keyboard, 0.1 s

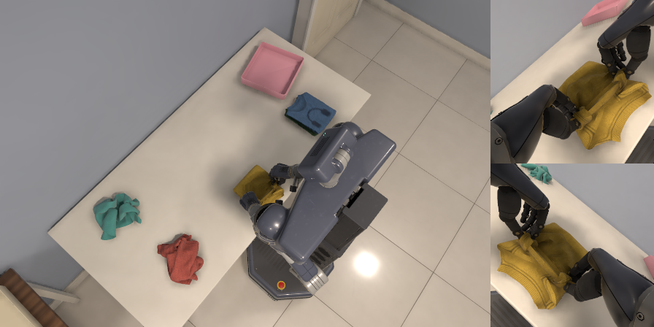R 180 1711 670, -11 99 -10, -90 -5 44, 3, tips 16 33 125, 22 51 126, 4 52 126, -13 47 122, -28 49 109. L 78 1710 567, 10 99 12, 48 6 -87, 2, tips 16 -35 124, 22 -53 126, 4 -51 125, -13 -47 122, -28 -49 109. Base. Camera 1747, 2 91 41, 100 -2 0

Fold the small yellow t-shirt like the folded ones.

R> d2 f1 s2 l1 x3 thumb 0 -7 2 index 0 8 2 middle 0 6 1 ring 0 6 0 little -1 6 1 L> d2 f1 s2 k1 x2 thumb -1 6 2 index 0 -6 2 middle 0 -6 1 ring 0 -5 0 little -1 -6 0
